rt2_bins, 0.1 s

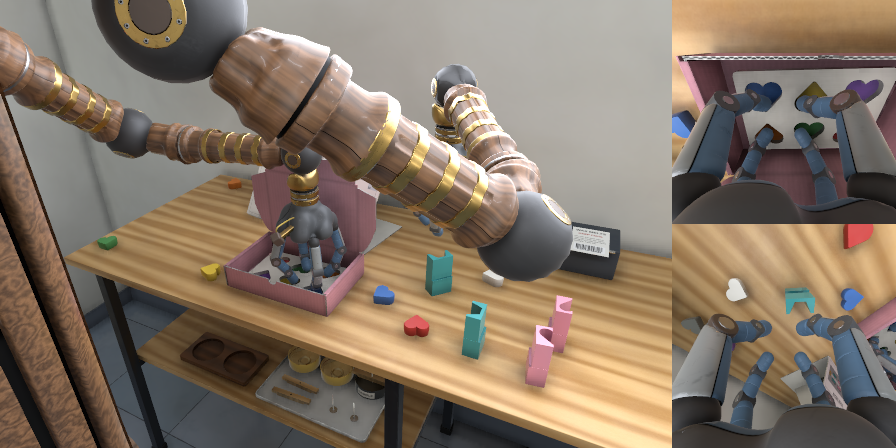R 650 -337 945, 0 0 -100, 0 100 0, 55, tips 0 -38 179, 37 0 179, 0 37 179, -37 0 179. L 499 -85 830, 0 0 -100, -71 70 0, 57, tips 0 38 179, 38 0 179, 0 -38 179, -38 0 179. Base. Camera -242 -589 1425, 76 44 -47, 48 -87 -4

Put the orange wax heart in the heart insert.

0 128 128 128 128 128 128 182 128 128 128 128 128 128 128 128 128 128 128 128 128 128 132 128 128 128 181 128 128 128 128 128 128 128 128 128 128 128 128 128 128 128
